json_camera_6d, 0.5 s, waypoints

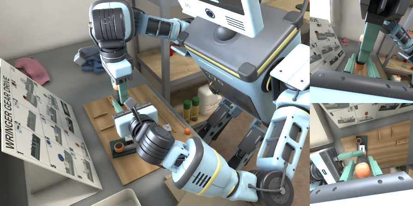R -100 -26 699, 4 77 64, -47 -55 69, 42. L -97 -4 715, -47 -49 73, 88 -33 35, 31. Base. Camera 1466, -4 -77 -64
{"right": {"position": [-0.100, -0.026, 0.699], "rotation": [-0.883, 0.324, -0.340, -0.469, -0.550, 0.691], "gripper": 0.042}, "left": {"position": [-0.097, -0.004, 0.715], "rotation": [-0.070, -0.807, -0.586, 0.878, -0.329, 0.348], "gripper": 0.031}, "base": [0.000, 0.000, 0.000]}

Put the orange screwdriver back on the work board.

{"right": {"position": [-0.103, -0.068, 0.669], "rotation": [-0.880, 0.328, -0.343, -0.473, -0.543, 0.694], "gripper": 0.042}, "left": {"position": [-0.096, -0.004, 0.714], "rotation": [-0.070, -0.808, -0.585, 0.878, -0.329, 0.349], "gripper": 0.021}, "base": [0.000, 0.000, 0.000]}
